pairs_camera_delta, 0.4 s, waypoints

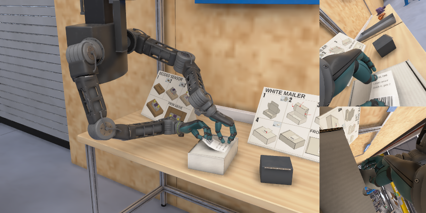R 214 148 1630, 48 63 -61, 67 -72 -21, 0, tips 16 46 123, 21 60 125, 4 55 125, -13 53 122. L 294 151 1599, 13 95 28, -97 5 26, 10, tips 15 -34 124, 21 -60 125, 4 -60 125, -12 -60 122. Base. Camera 758, -2 -95 -31

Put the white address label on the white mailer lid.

R: position x=-4 y=-1 z=+0 thumb thumb_x=+0 thumb_y=+4 thumb_z=-1 index index_x=+0 index_y=-2 index_z=+0 middle middle_x=+0 middle_y=-3 middle_z=-1 ring ring_x=+0 ring_y=+0 ring_z=+0 | L: position x=-1 y=+4 z=-1 rotation rx=-0.1 ry=+0.1 rz=+0.0 grip=-1 thumb thumb_x=+0 thumb_y=+0 thumb_z=+0 index index_x=+0 index_y=+0 index_z=+0 middle middle_x=+0 middle_y=+1 middle_z=+0 ring ring_x=+0 ring_y=+0 ring_z=+0 | base forward=+0 left=+0 turn_left=+0.0
